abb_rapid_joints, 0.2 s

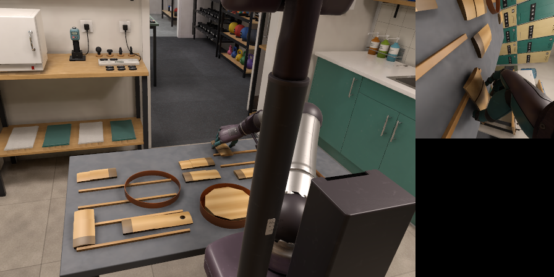R joints 34 72 32 50 25 51 -144, 763 -111 20, 60 2 -80, -1 100 2, 45, tips 16 6 125, 15 87 126, 6 43 74, -10 41 66, -21 39 60. Torso joints 669. Base. Camera -414 386 729, 83 -30 -47, -30 -95 7
MoveAbsJ [34.1,72.0,31.9,50.4,25.3,51.5,-143.8], vmax, fine, tool0;
g_MoveTo 44.6;
Set_thumb [15.6,5.9,124.6];
Set_index [15.1,87.4,125.7];
Set_middle [6.3,43.4,74.0];
Set_ring [-10.2,40.6,66.1];
Set_little [-21.1,39.2,59.7];
Set_torso [669.1];
Set_base [0.0,0.0,0.0];

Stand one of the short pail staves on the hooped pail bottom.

MoveAbsJ [34.0,72.3,31.9,50.3,25.3,51.3,-144.0], vmax, fine, tool0;
g_MoveTo 40.0;
Set_thumb [15.5,9.1,124.6];
Set_index [15.1,85.1,125.7];
Set_middle [6.2,44.0,73.9];
Set_ring [-10.2,40.6,66.2];
Set_little [-21.2,39.1,59.9];
Set_base [0.1,-0.2,0.0];
